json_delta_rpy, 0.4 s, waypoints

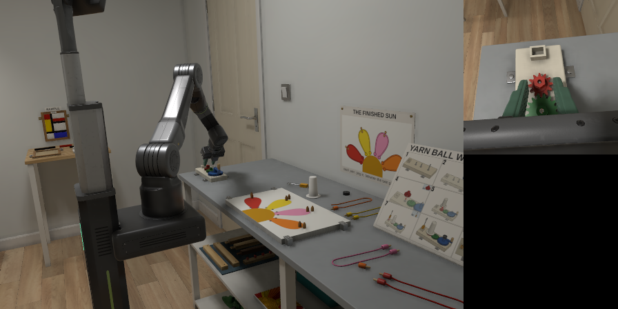R 456 580 68, 0 69 -72, 100 -1 -1, 34. Base. Camera -235 -1289 551, 39 89 -22, 91 -41 -6

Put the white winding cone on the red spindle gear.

{"arm": {"position": {"x": 38.1, "y": -138.6, "z": 70.8}, "rotation": {"roll": -3.9, "pitch": 0.5, "yaw": -11.2}, "grip": 0.75}}
